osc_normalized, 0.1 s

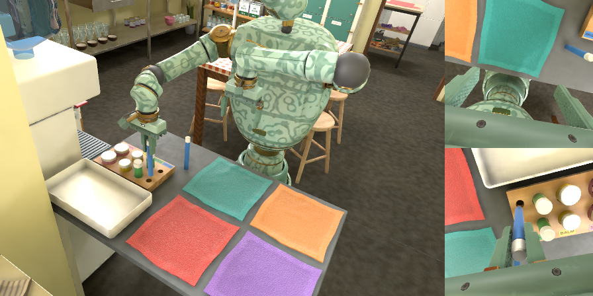R 548 -231 165, 0 1 -100, -2 -100 -1, 17. L 349 -14 277, 0 0 -100, 0 -100 0, 110. Base. Camera 1213 346 816, -74 -35 -58, -49 86 11

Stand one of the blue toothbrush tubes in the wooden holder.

[0.004, -0.005, -0.023, 0.000, 0.000, 0.000, 0.76, 0.000, 0.000, 0.000, 0.000, 0.000, 0.000, -1.00, 0.000, 0.000, 0.000]
